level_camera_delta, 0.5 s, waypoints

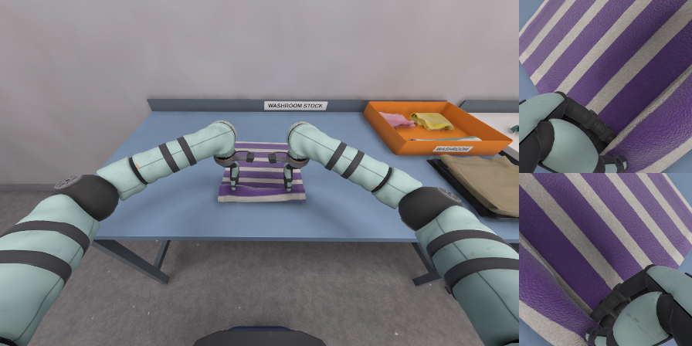R 97 457 365, -1 88 -47, 1 47 88, 5, tips 13 30 104, 17 47 105, 4 48 105. L -86 458 371, -1 88 -47, -2 -47 -88, 8, tips 13 -28 105, 17 -49 105, 3 -50 106. Base. Head 0 34. Camera 1295, 0 73 69, 100 0 0

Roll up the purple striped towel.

R500508511493500500499t500500500i500499499m500499500 L500508511493500500499t500499500i500500500m500500500 B500500500 E500499
